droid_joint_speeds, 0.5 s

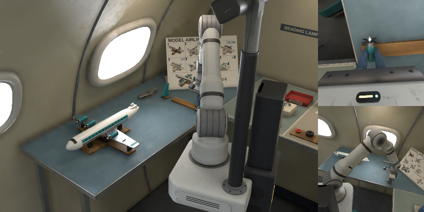R joints 70 41 104 0 35 -143, 239 -501 34, 0 0 -100, 95 -30 0, 18. Torso joints 540. Base. Camera -248 1312 1080, 32 -81 -49, -93 -37 0

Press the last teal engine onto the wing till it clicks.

[-0.27, -0.31, 0.41, 0.00, -0.10, 0.26, 0.91, 0.000, 0.000, 0.000, 0.000]
